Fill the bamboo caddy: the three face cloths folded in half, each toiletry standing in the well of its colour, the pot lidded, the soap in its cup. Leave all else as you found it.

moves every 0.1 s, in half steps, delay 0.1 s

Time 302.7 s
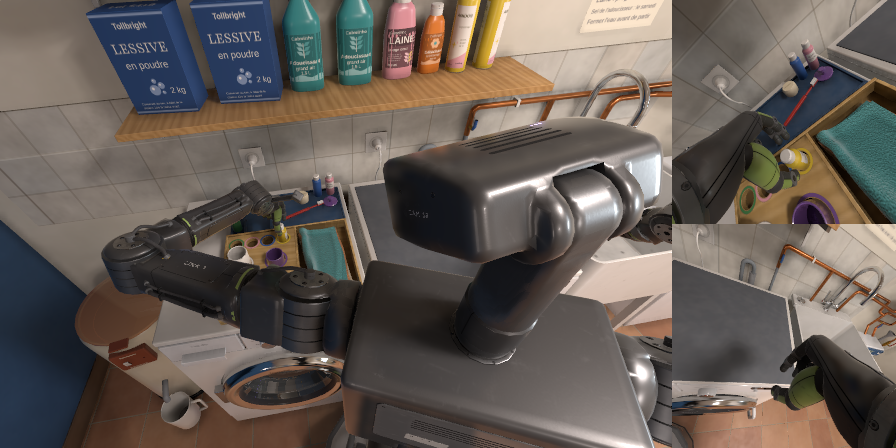C545 R631640373483599505526500597013t515527625i515567626m506544574r491540566l479539560e669610280 L447666426504600498507497400049t514485624i524422625m507421625r490460566l479461559e409602339

L514474543505502504500
L520488550505502504500
L525494554506500502500e521514548
L529498555506502502500
L533496556506502502500
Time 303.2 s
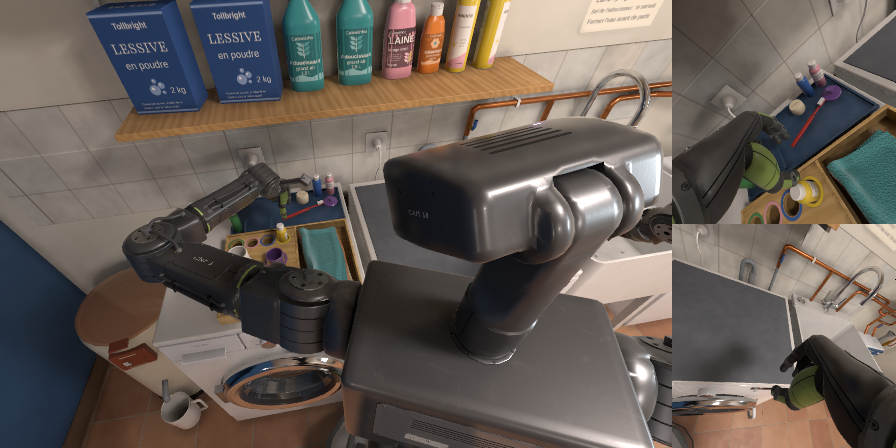C545 R631640373483599505526500597013t515527625i515567626m506544574r491540566l479539560e669610280 L452661439501600502506502400049t514485624i524422625m507421625r490460566l479461559e415606351

L535498555504502501500
L534498559506502502500
L532498558506502502500
L532498558506502502500
L529498561
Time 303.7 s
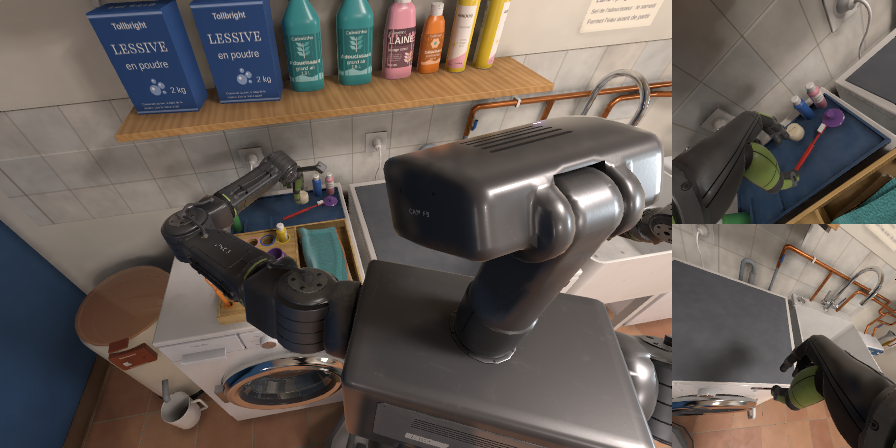C545 R632640373483599505526500597013t515527625i515567626m506544574r491540566l479539560e669609280 L462662456500600505504505400049t514485624i524422625m507421625r490460566l479461559e425611365

L527498567504502501500
L524498568e558504553
L524500568e564500553
L523500561504502499500
L520504552
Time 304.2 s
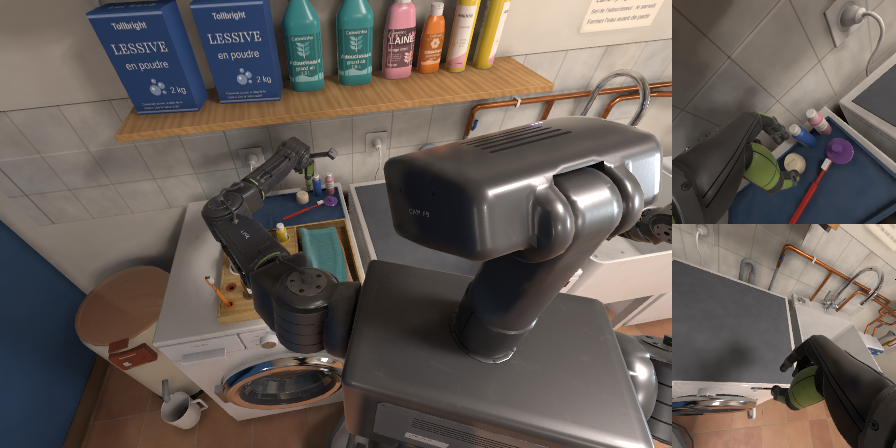C545 R632640373483599505526500597013t515527625i515567626m506544574r491540566l479539560e669609280 L469662475500600507503507400049t514485624i524422625m507421625r490460566l479461559e441613378

L514510539
L510520525
L506532513502500501500
L504540506
L501538503
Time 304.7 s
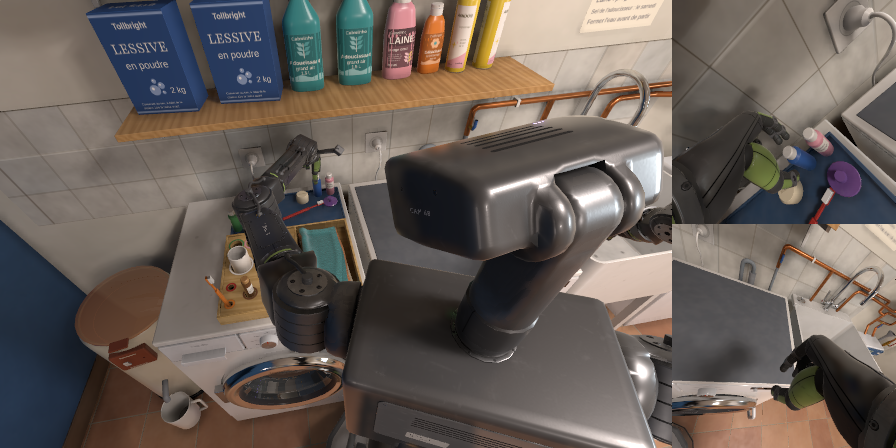C545 R632640373483598505526500597013t515527625i515567626m506544574r491540566l479539560e669609280 L472669484500600508502508400049t514485624i524422625m507421625r490460566l479461559e451616383

L500530500
L501520498
hold
hold
hold
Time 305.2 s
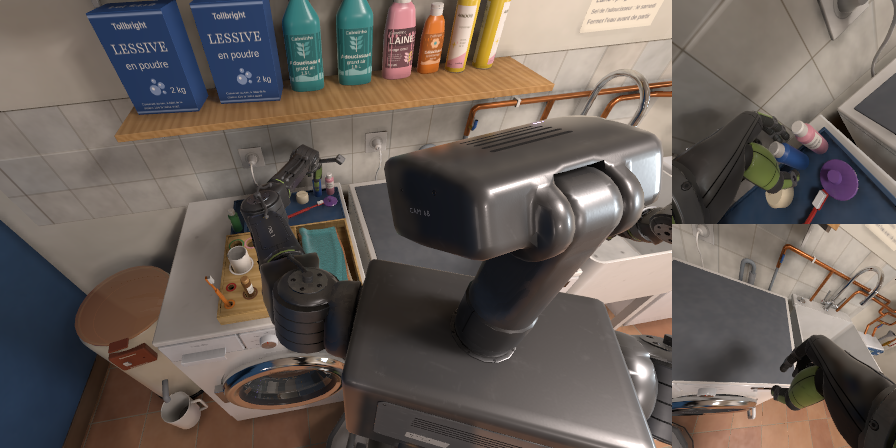C545 R632640373483598505526500597013t515527625i515567626m506544574r491540566l479539560e669609280 L473675484500600509502509400049t514485624i524422625m507421625r490460566l479461559e453619383

Lt501497500i500501500m500501500
L501498498t501493499i500503500m499504499r500500499l500500499
Lt500489500i500510500m500511500r500500501l501500500
L501496498t500489500i500511500m500512500
Lt500491500i500511500m500511500r500500501l500500501
Lt500498500i500501500m500501499
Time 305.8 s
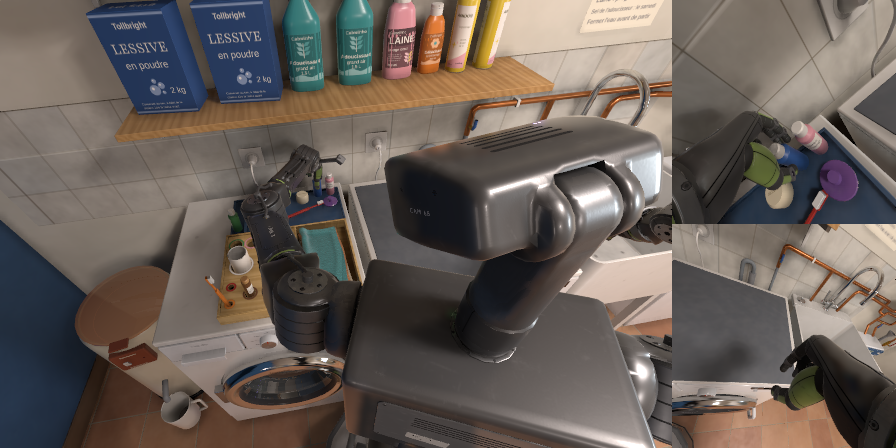C545 R632640373483598505526500597013t515527625i515567626m506544574r491540566l479539560e669609280 L473675484500600509502509400029t515475624i524431625m507431626r490460566l479461559e453619383

L501498498t500494498i500500499m500502498r500500497l500500498
Lt501489497i499501499m500504497
Lt501490497r500500497
Lt500490498i499504500m499508498r500500497l501499497
Lt500491498r500500497
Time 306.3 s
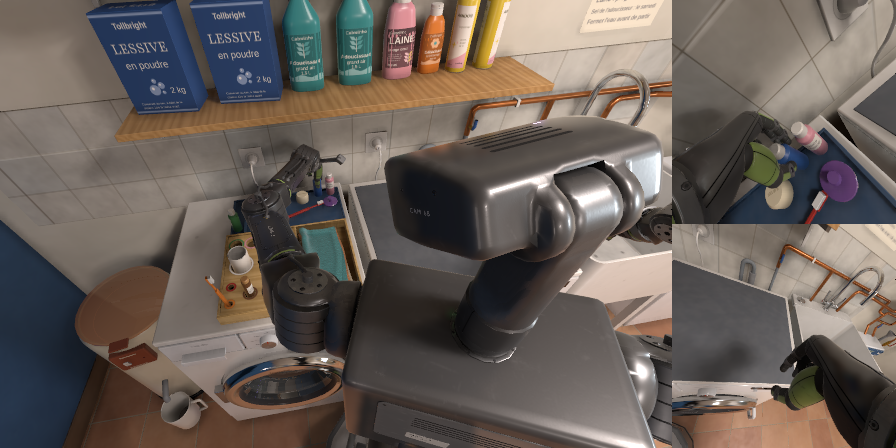C545 R632640373483598505526500597013t515527625i515567626m506544574r491540566l479539560e669609280 L473675485500600509502509400025t516472623i523433625m507430625r490460563l479461557e453619383

Lt499493499r500500497
Lt499495499i500501500m500506499r500500497l500500498
Lt499494499m500505499l500500498
L499496497r500499497l500500498
L497488497t500492498i500502499m500506498l500499498
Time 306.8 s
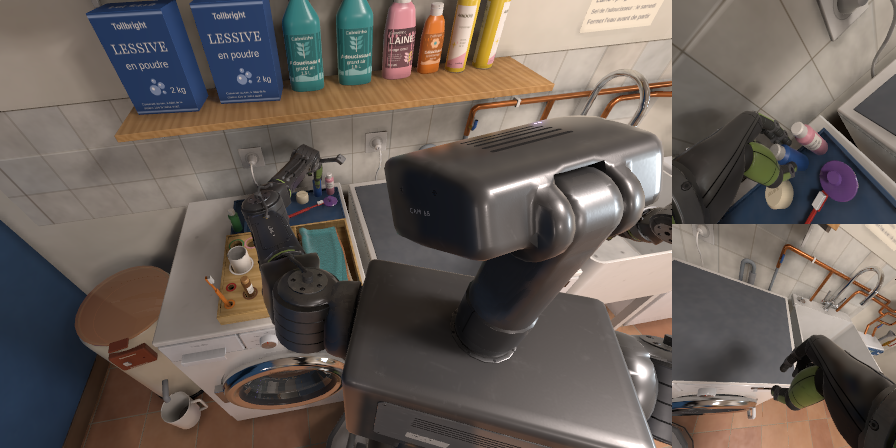C545 R632640373483598505526500597013t515527625i515567626m506544574r491540566l479539560e669609280 L473675484500600509502509400026t515473624i523434625m506431626r490460559l479460554e453619383

L498476495
L496468492m500507498r499499498l500499498
L492466487
L482468474498498499500
L471472462498496499500
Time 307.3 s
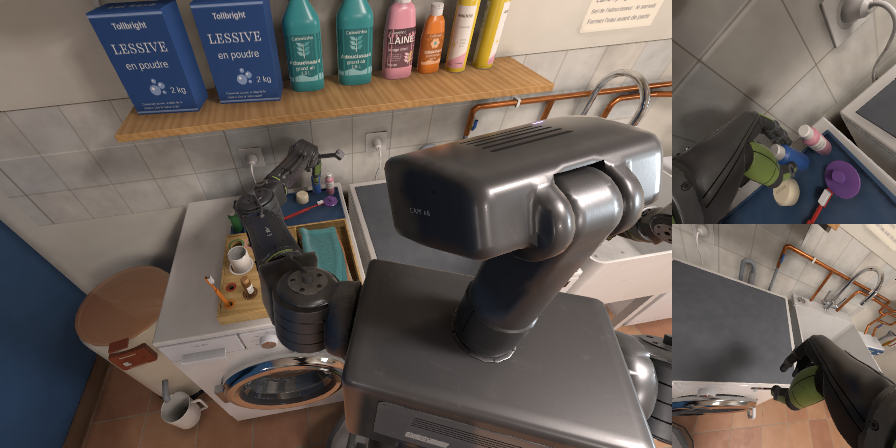C545 R632640373483598505526500597013t515527625i515567626m506544574r491540566l479539560e669609280 L471669483500600509502509400025t515473624i523434625m506432626r490458556l478459551e447616381

L459476449498496499500e438484465
L451480440t499491498i500502500r500499500e433484457
L451486442498498499500t499490498i500503500m500507498e440488455
L452490444496498499500t499488497i500504499m500508497e448488456
L449494446496498499500
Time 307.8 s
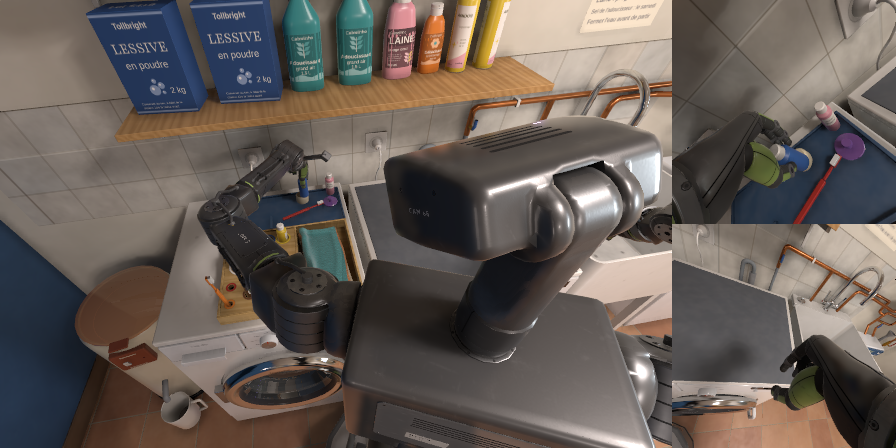C545 R631640373483598505526500597013t515527625i515567626m506544574r491540566l479539560e669609280 L461663470500600508505508400025t515473624i523435625m506432626r490458556l478459551e433613372

L446494449496498499500
L445496451t500490498i500502500m500507498l500499500
L445496451t500492498i500501500
L446494449498500499500
L451494446496498499500
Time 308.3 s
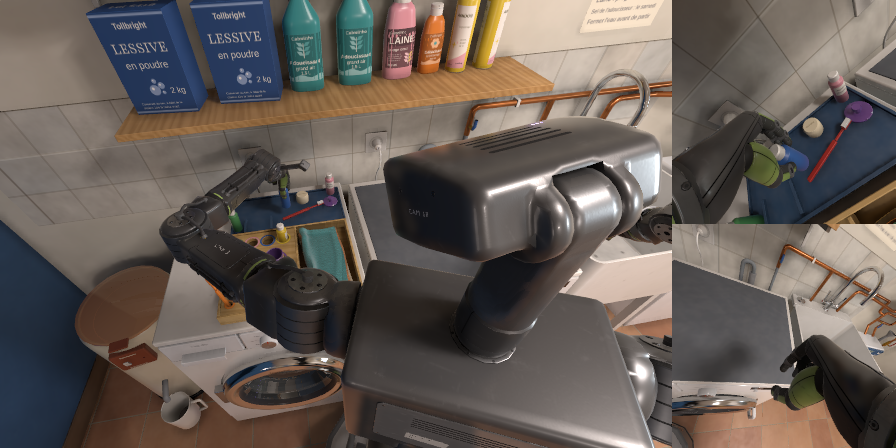C545 R631640373483598505526500597013t515527625i515567626m506544574r491540566l479539560e669610280 L446663456500600506506506400025t514473624i524435625m506432626r490457556l478458551e420609359

L462496446
L472498443
L477500439497500501500
L483502434496500501500
L491506431
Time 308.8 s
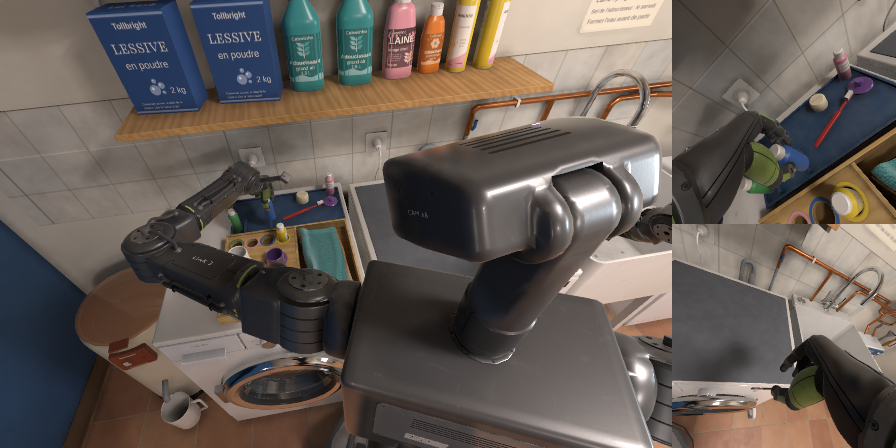C545 R631640373483599505526500597013t515527625i515567626m506544574r491540566l479539560e669610280 L435662439499600503507503400025t514473624i524435625m506432626r490457556l478458551e410603342

L496508435
L501510445498500499500
L505510457
L507510469
L506508479
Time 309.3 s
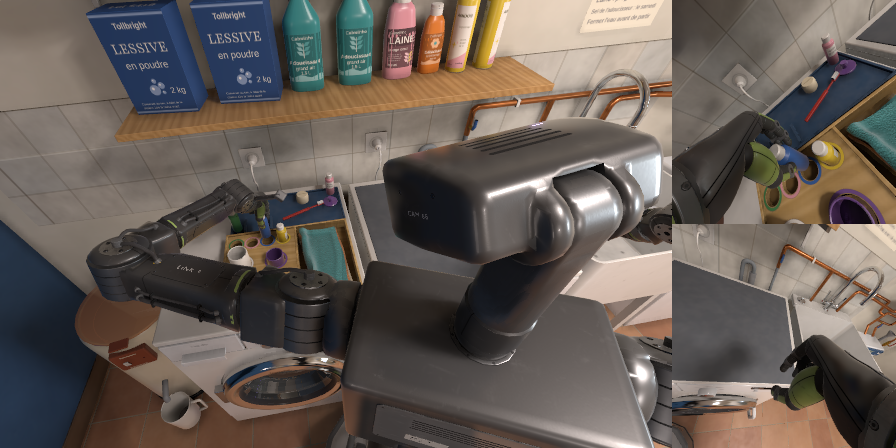C545 R631640373483599505526500597013t515527625i515567626m506544574r491540566l479539560e669610280 L435665425499600502507502400025t514473624i524435625m506432626r490457556l478458551e407598333

L502504488
hold
hold
Lt501491498
L501496498501500498500
L501496496
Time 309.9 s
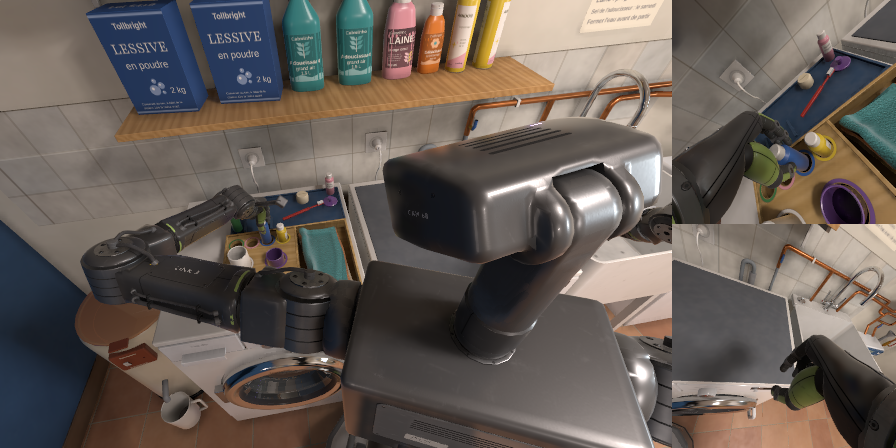C545 R631640373483599505526500597013t515527625i515567626m506544574r491540566l479539560e669610280 L435667422500600502507502400025t514473624i524435625m506432626r490457556l478458551e407598331

L502498494503500497500
L502502494
L501504496
L501506498
L500508500
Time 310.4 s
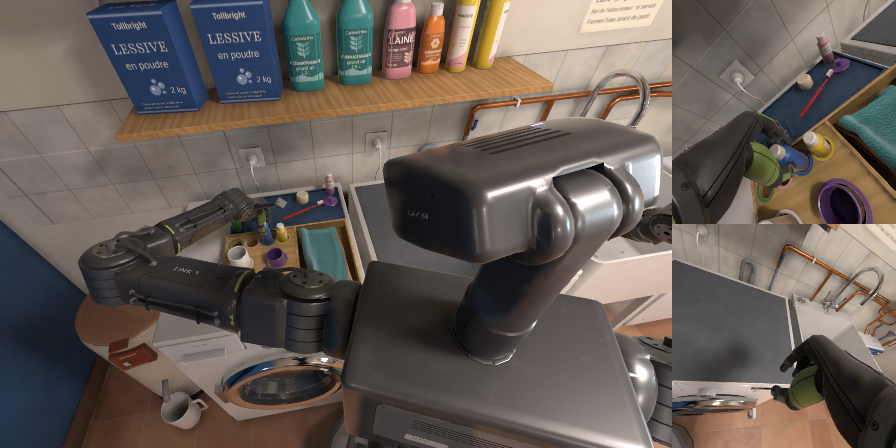C545 R631640373483599505526500597013t515527625i515567626m506544574r491540566l479539560e669610280 L436668422502600503507503400025t515473624i524435625m506432626r490457556l478458551e407597331

hold
L501500498
hold
hold
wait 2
L501502498
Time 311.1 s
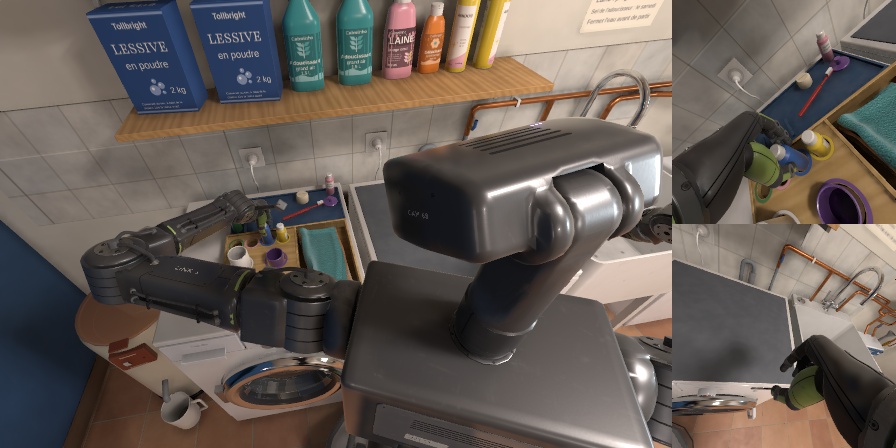C545 R631640373483599505526500597013t515527625i515567626m506544574r491540566l479539560e669610280 L436669422501600503507503400025t515473624i524435625m506432626r490457556l478458551e407597331

L501510498
L501514496
L501514496
L501512498
L501508498
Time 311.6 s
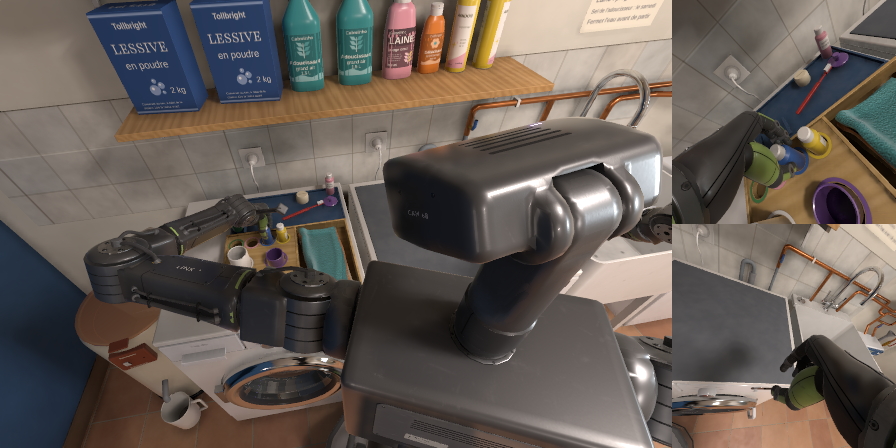C545 R631640373483599505526500597013t515527625i515567626m506544574r491540566l479539560e669610280 L436673422502600503507503400025t515473624i524435625m506432626r490457556l478458551e407598332

L499506497
L499504497
hold
hold
L501498498t501492498i499502499m500506498
hold
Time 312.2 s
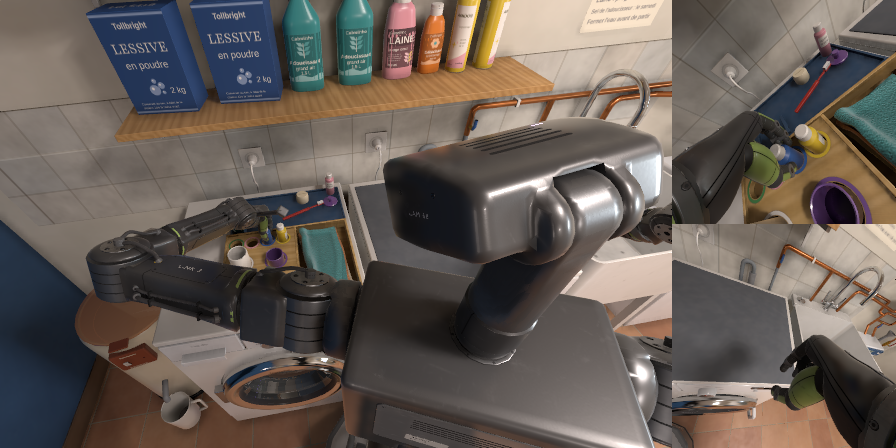C545 R631640373483599505526500597013t515527625i515567626m506544574r491540566l479539560e669610280 L436674422501600503507503400025t515473624i524435625m506432626r490457556l478458551e407599333

hold
hold
L501500498
hold
L501498498
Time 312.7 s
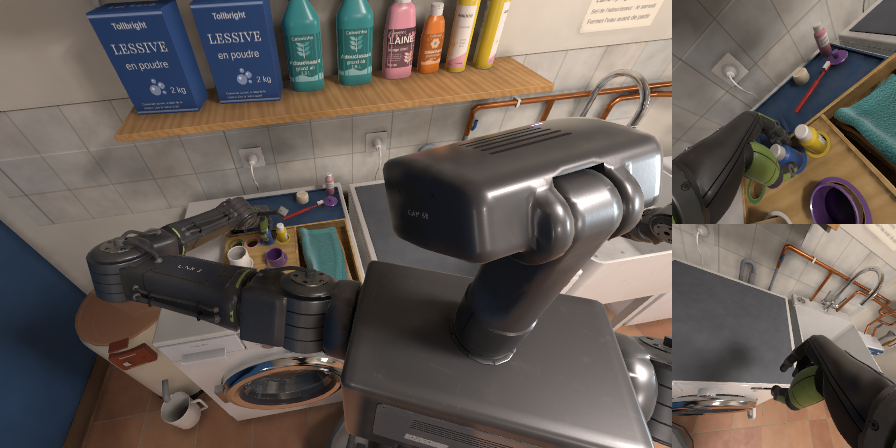C545 R631640373483599505526500597013t515527625i515567626m506544574r491540566l479539560e669610280 L436674422501600503507503400025t516474624i523435624m506432625r490457556l478458551e407599333

hold
Lt500496499i500501500m500503499
Lt501500500i500501500m500501500
Lt500502500i500498500m500498500
Lt500504500i500495500m500495500
Lt499509500i500488500m500489500r500501502l500501501
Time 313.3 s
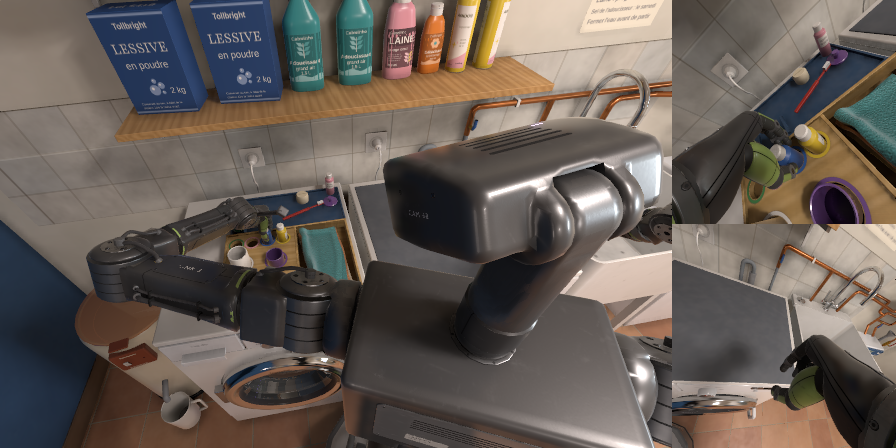C545 R631640373483599505526500597013t515527625i515567626m506544574r491540566l479539560e669610280 L436674422501600503507503400030t516476624i523433624m506430625r490457556l478458551e407599333

Lt499509500i500490501m500491500r500503503l501502505
Li500493501m500495500r500502506l500502503
L501498498r500501504l501502505
Li500499500l501501504
Li500499500r500500502l501501504
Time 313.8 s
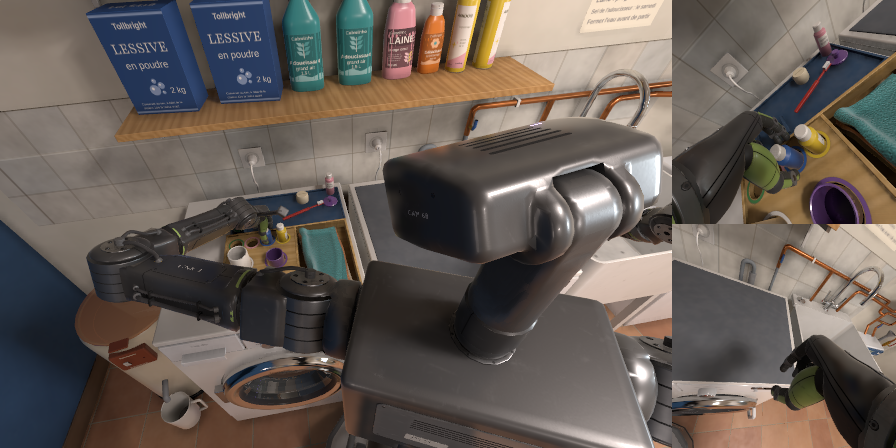C545 R631640373483599505526500597013t515527625i515567626m506544574r491540566l479539560e669610280 L436675422501600503507503400048t515485624i523423626m506422626r490460562l478461556e407599333

Lr500500502
Lr500500502l500500502
Lr500500502
Lr500500502
Lr500500502
L501492498
L501484498
L501472498i500499500
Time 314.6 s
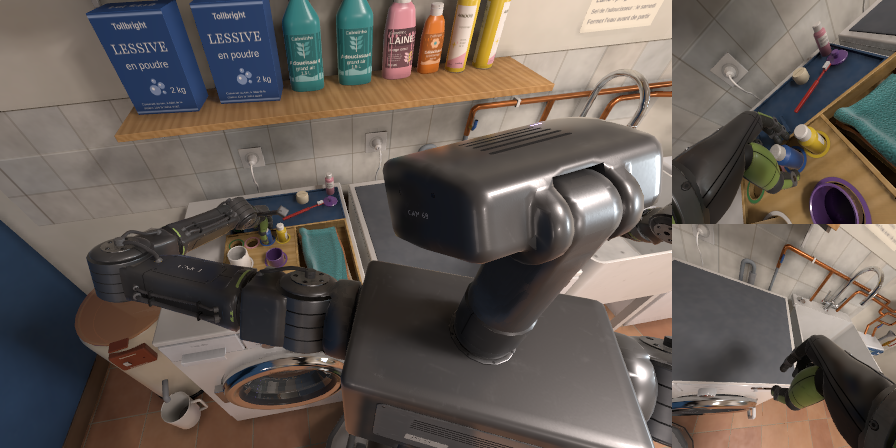C545 R631640373483599505526500597013t515527625i515567626m506544574r491540566l479539560e669610280 L436674422501600503507503400048t515485624i523422626m506422626r490460566l479461560e407598332

L501464498
L502456507
L503448522497500501500
L509456535497500503500
L518476545499502502500
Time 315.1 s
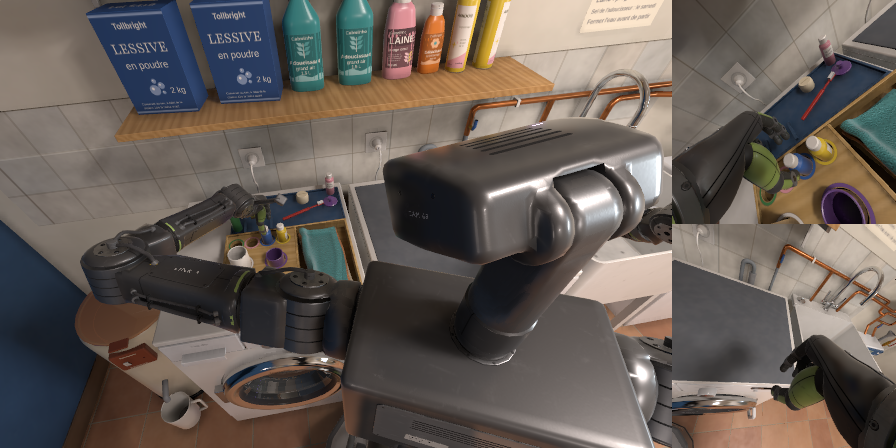C545 R631640373483599505526500597013t515527625i515567626m506544574r491540566l479539560e669610280 L436663425501600502507502400049t515485624i523421626m506422626r490460566l479461560e407599334

L527492550501504503500
L537496550504504501500
L548496551
L555496549504502501500e526520558
L560496551504504501500
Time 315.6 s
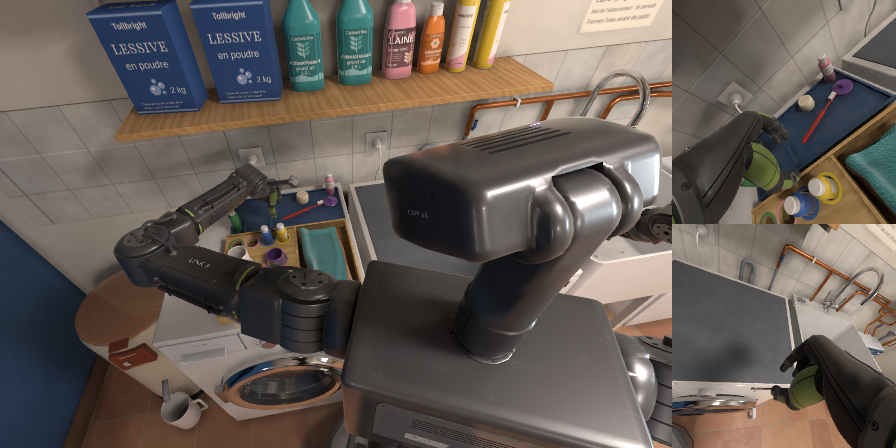C545 R631640373483599505526500597013t515527625i515567626m506544574r491540566l479539560e669610280 L444661438500600503505503400049t515485624i523421626m506422626r490460566l479461560e412605345

L562496552504504501500
L562498552504504501500
L559496553504504499500
L555496554504504499500
L550498556504504501500
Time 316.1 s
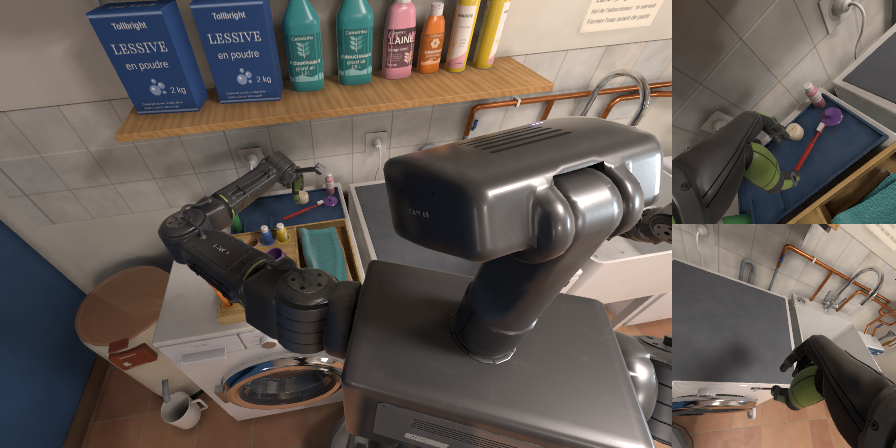C545 R632640373483599505526500597013t515527625i515567626m506544574r491540566l479539560e669610280 L461661453500600506501506400049t515485624i523421626m506422626r490460566l479461560e422610361

L548498562
L548498566504502499500
L548500568504504499500
L546502568504504501500e573500552
L540504561504504501500
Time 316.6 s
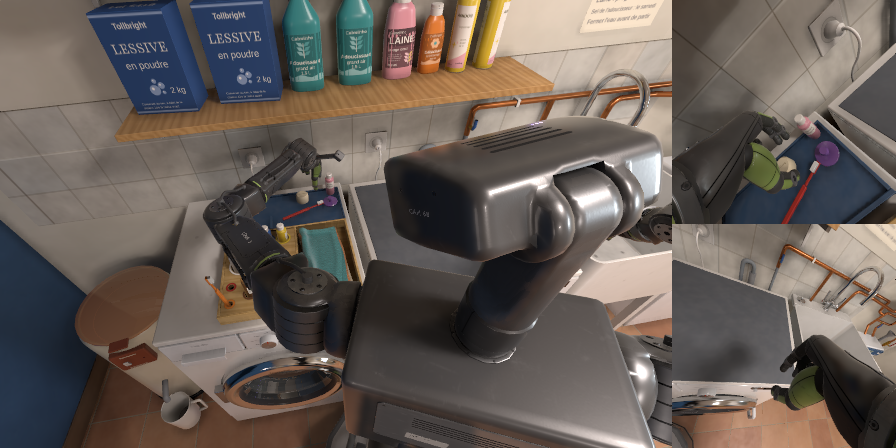C545 R632640373483599505526500597013t515527625i515567626m506544574r491540566l479539560e669610280 L476662473501600508497508400049t515485624i523421626m506422626r490460566l479461560e443614379

L533504550504504501500
L525510537504502499500
L516520525504500499500
L510532514
L505540508
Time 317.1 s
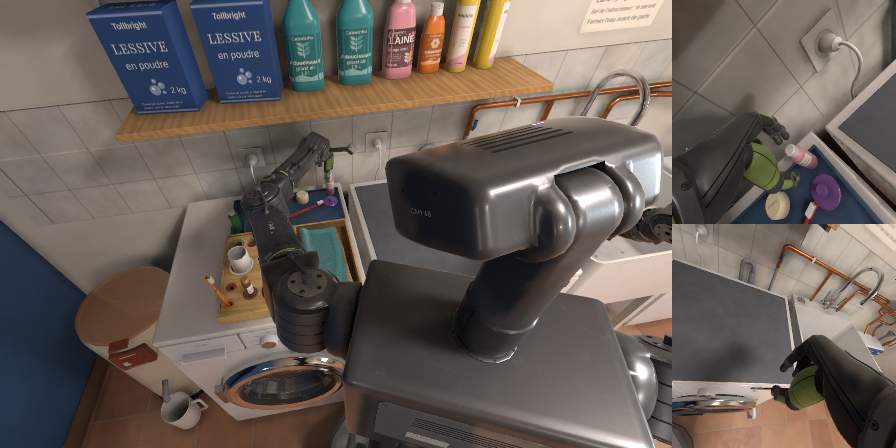C545 R632640373483598505526500597013t515527625i515567626m506544574r491540566l479539560e669610280 L484666485501600510495510401049t515485624i523421626m506422626r490460566l479461560e455615385

L503540503
L502532501
L500518500
hold
L499500497
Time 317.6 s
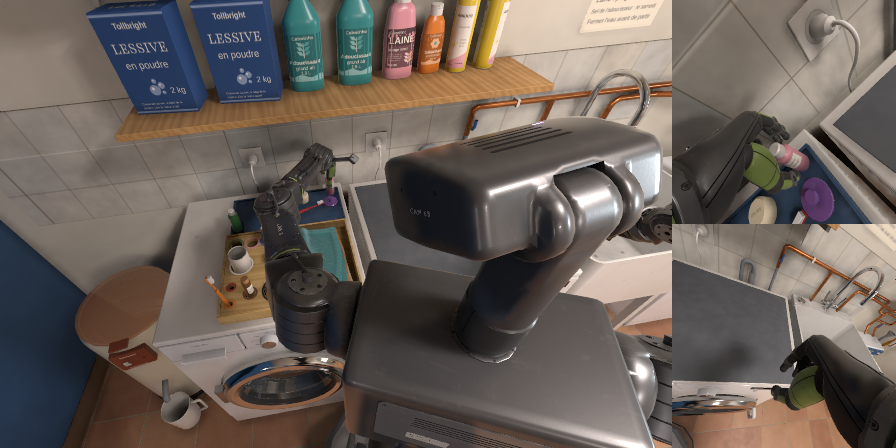C545 R632640373483598505526500597013t515527625i515567626m506544574r491540566l479539560e669610280 L485675487501599510496510401049t515485624i523421626m506422626r490460566l479461560e460619386

hold
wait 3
L497496497
hold
hold
hold
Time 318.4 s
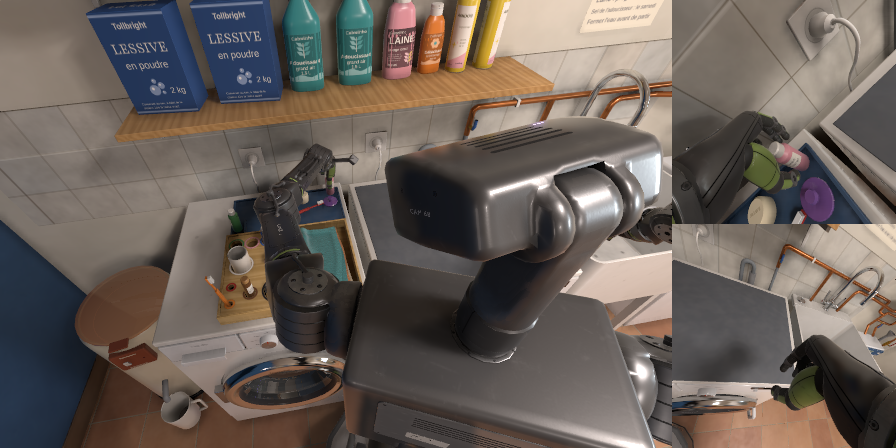C545 R632640373483598505526500597013t515527625i515567626m506544574r491540566l479539560e669610280 L484675487501599510496510401049t515485624i523421626m506422626r490460566l479461560e460620386

L499496497t500498500i500501500m500502500
Lt500493500i500503500m500504499r500500498l500500498
Lt500489500i500511500m500511500r500499500l501500500
Lt500489500i500512500m500512500r500500501
L499496497t500493500m500507500r500500501l500500501
Lt500496499i500502499m500501499
Lt501492498i500501499m500503498r500500497l500500498
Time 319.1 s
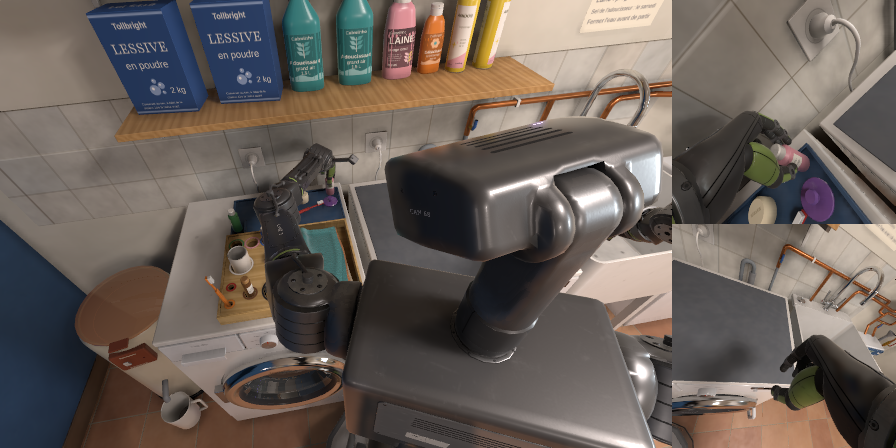C545 R632640373483598505526500597013t515527625i515567626m506544574r491540566l479539560e669610280 L484675487501599510496510401028t515475625i523434626m506432626r490460566l479461560e460619386

Lt501489497i500503499m500505498
Lr500500497l501499497
Lt500490498i499505499m499508498r500500497l501499497
Lr500500497
Lt500490498r500500497l500500498
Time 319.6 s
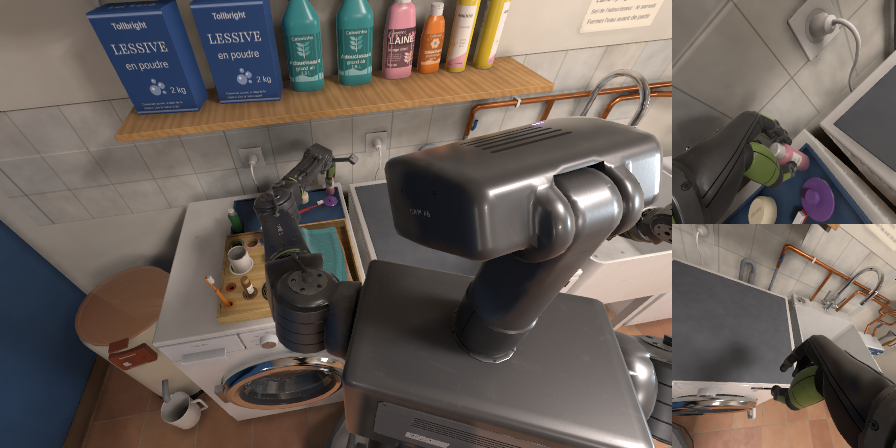C545 R632640373483598505526500597013t515527625i515567626m506544574r491540566l479539560e669610280 L484675487501599510496510401025t516473624i523434625m506431625r490460562l479460556e460619386

L501496496t500489498r500500497l500500498
L499486496
L499476497t500489497i500504499r500499497l500499498
L498466495
L495462490
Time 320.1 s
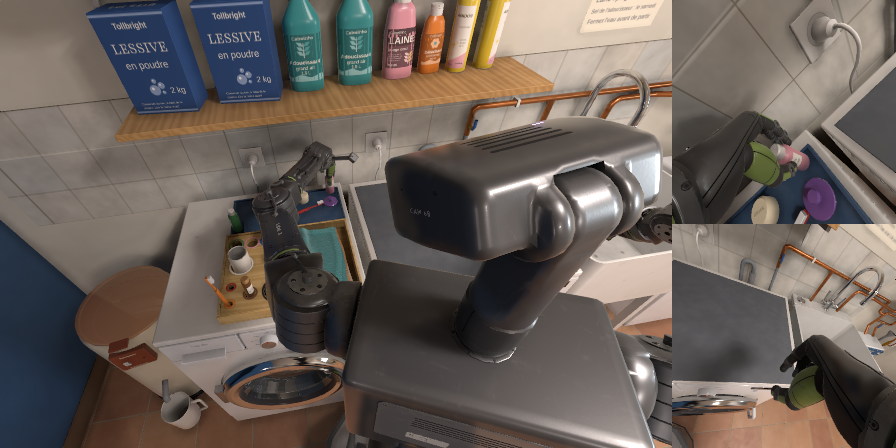C545 R632640373483598505526500597013t515527625i515567626m506544574r491540566l479539560e669610280 L484673487501599510496510401025t516473624i523434625m506432625r490460559l479460553e459619386

L485458477498498499500t499489497r499499499l500499498
L476460461498496499500
L463470450498494499500
L455482443496494501500r500499499e436484466
L450490444496494501500
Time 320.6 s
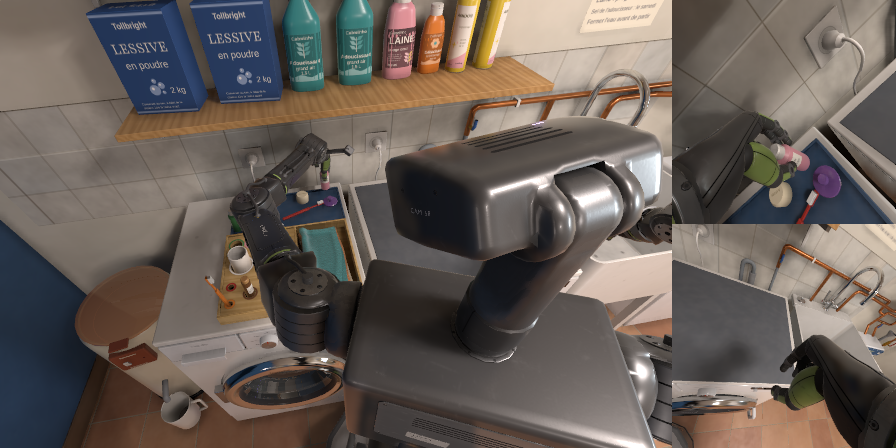C545 R632640373483598505526500597013t515527625i515567626m506544574r491540566l479539560e669609280 L478663477500600509499509400025t515473624i523434625m506432625r490458557l478458551e443614379

L448492445496492499500
L446494444496492499500
L443494446496494499500
L441496447496494499500
L440496449498494499500
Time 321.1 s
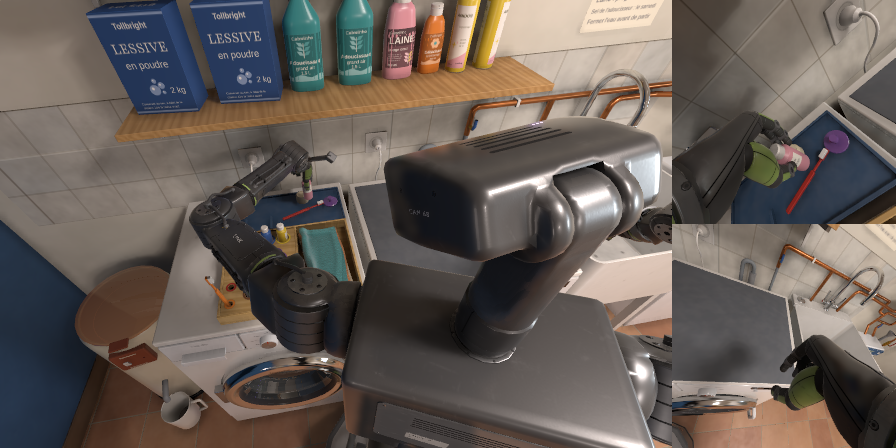C545 R632640373483598505526500597013t515527625i515567626m506544574r491540566l479539560e669610280 L463661463500600507506507400025t515473624i523435625m506432625r490458556l478458551e427612367

L439496450498494499500
L438498452498494499500
L435498455498492499500
L430500458497492501500
L428500459498492499500
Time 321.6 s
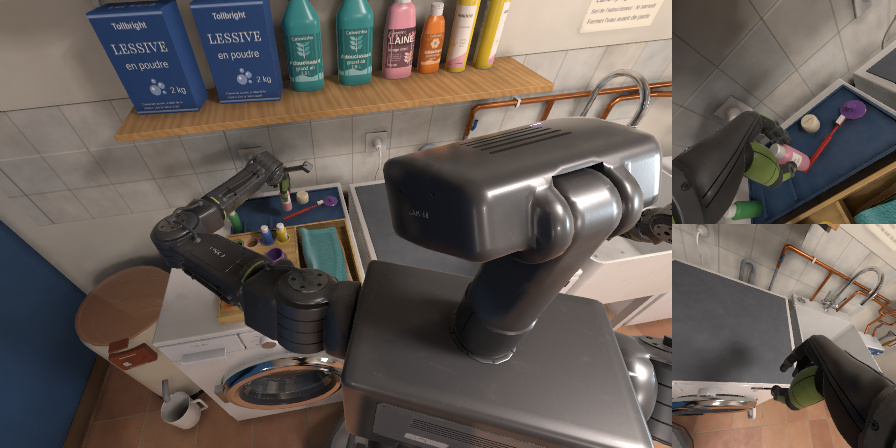C545 R631640373483598505526500597013t515527625i515567626m506544574r491540566l479539560e669610280 L445661450500600506512506401025t515473624i523435625m506432625r490458556l478458551e416608353

L428500459496492499500
L433498461498492499500
L441500457498492499500
L452502451498492499500
L461506443497492501500
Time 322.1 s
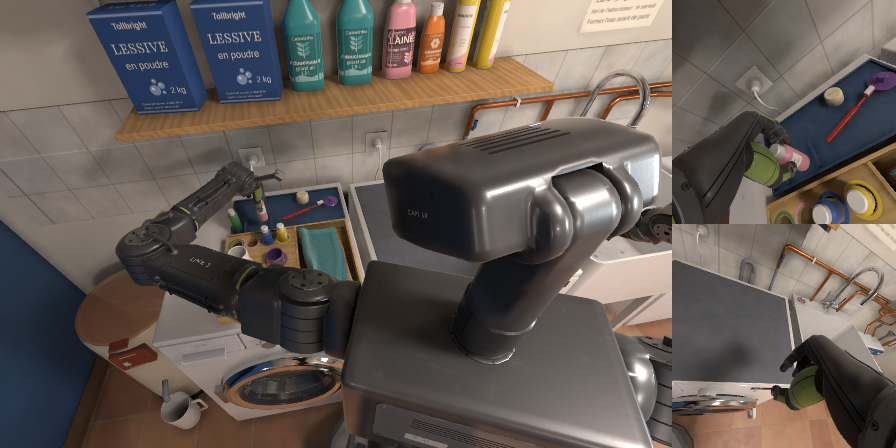C545 R631640373483599505526500597013t515527625i515567626m506544574r491540566l479539560e669610280 L427661439500600504520504402025t515473624i523435625m506432625r490458556l478458551e409602340

L475510440498492499500
L484514439498494499500
L493514449498496499500
L502514458498496499500
L506510472
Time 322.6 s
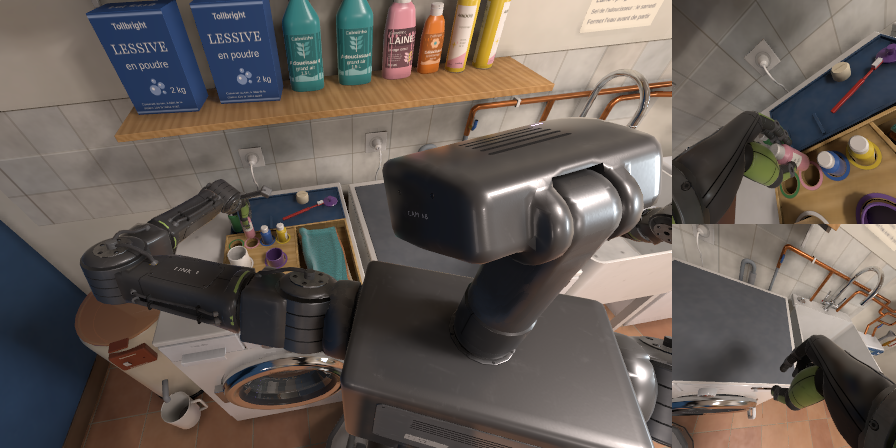C545 R631640373483599505526500597013t515527625i515567626m506544574r491540566l479539560e669610280 L422665424500600502526502403025t515473624i523435625m506432625r490458556l478458551e406596329

L505508481
L502504488
hold
L501496498
hold
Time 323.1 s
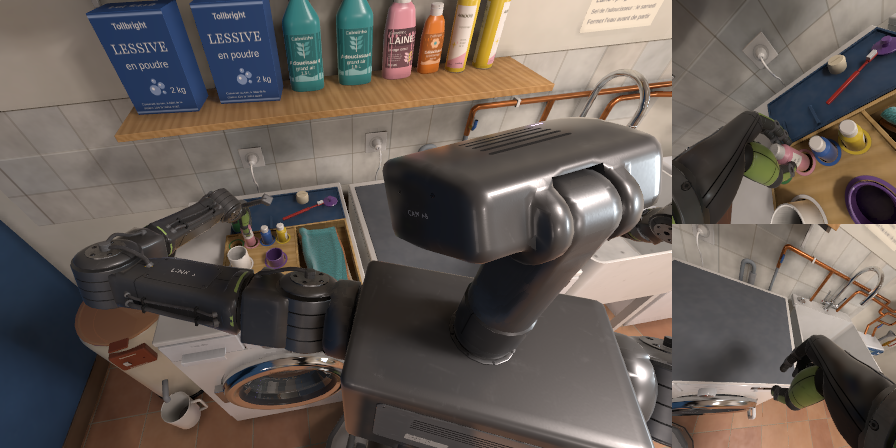C545 R631640373483599505526500597013t515527625i515567626m506544574r491540566l479539560e669610280 L422667421500600502526502404025t515473624i523435625m506432625r490458556l478458551e406595328

hold
hold
L505498498504500501500
L508498496505500504500
L506500496503500503500
L501502496t498489497m501508497r500499500
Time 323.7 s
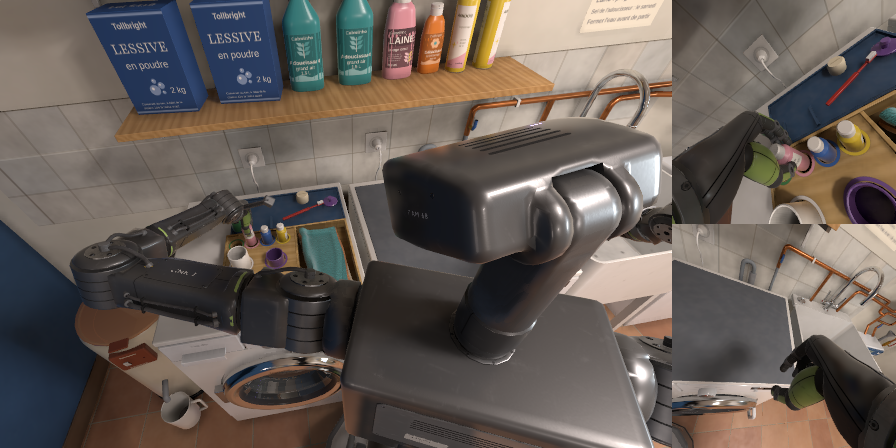C545 R631640373483599505526500597013t515527625i515567626m506544574r491540566l479539560e669610280 L423667421498600504526504404025t515473624i523435625m506432625r490458556l478458551e406595328

L501506496
L501508498
hold
Lt501489497
hold
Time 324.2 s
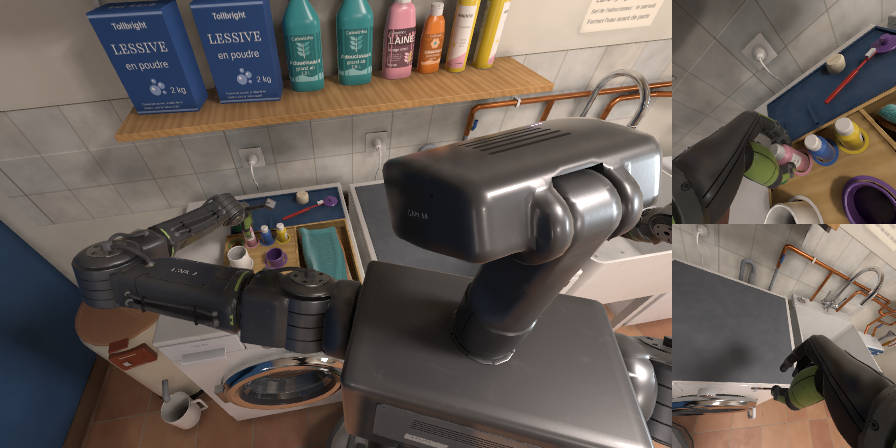C545 R631640373483599505526500597013t515527625i515567626m506544574r491540566l479539560e669610280 L423669421498600504526504404025t513473624i524435625m507431625r490457556l478458551e406595328

hold
L501502498
L501510498
L501514496
L501514496
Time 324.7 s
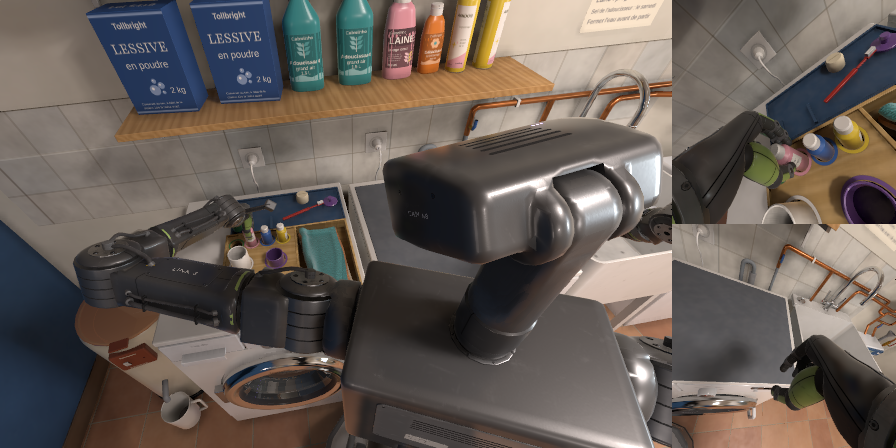C545 R631640373483599505526500597013t515527625i515567626m506544574r491540566l479539560e669610280 L423671420498600504526504404025t514473624i524435625m507432625r490457556l478458551e406596329

L501512498
L501510498t502489498m499507498
L503506499
L503502499
L501500498
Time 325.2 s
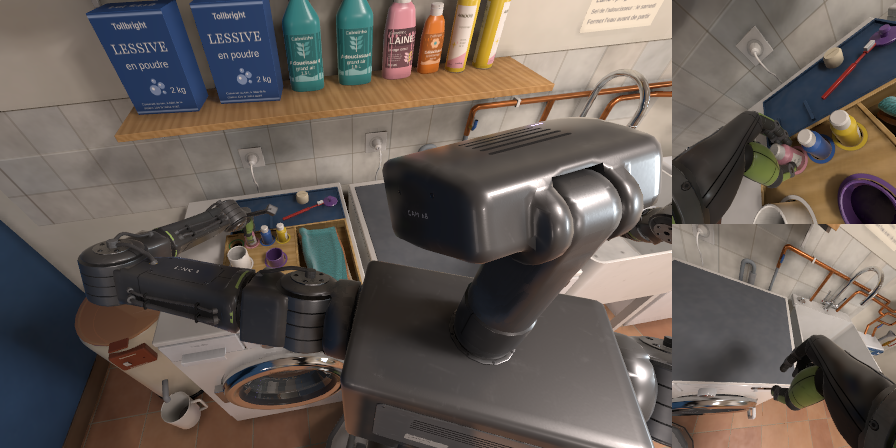C545 R631640373483599505526500597013t515527625i515567626m506544574r491540566l479539560e669610280 L423674421498600504526504404025t515473624i524435625m506432625r490457556l478458551e407597330

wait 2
Lt500494499i500502500m500504499
Lt499500500i500501500m500501500
Lt500502500i500498500m500498500
Lt500504500i500495500m500495500
Lt500510500i500488500m500489500r500501502l500501501
